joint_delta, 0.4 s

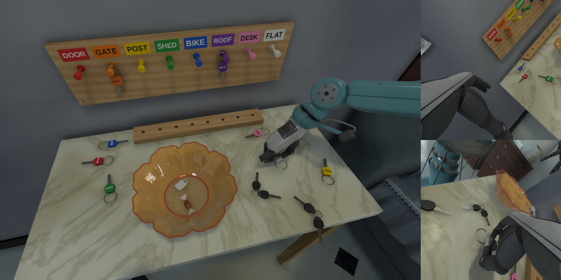R joints 99 62 -108 99 114 -53 -72, 468 -276 29, 8 -12 -99, -9 99 -13, 11, tips 18 28 107, 18 64 108, 6 44 66. L joints 82 92 -54 121 86 -70 23, 451 400 241, -1 0 -100, -99 15 1, 96, tips 15 12 123, 21 -106 124, 4 -106 125. Torso joints 233. Base. Head -13 49. Camera 175 -17 504, 64 -14 -75, -22 -98 0

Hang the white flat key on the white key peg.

R554493457544415447445489t500503499i500495498m500500500 L502500502500502497500500 T498
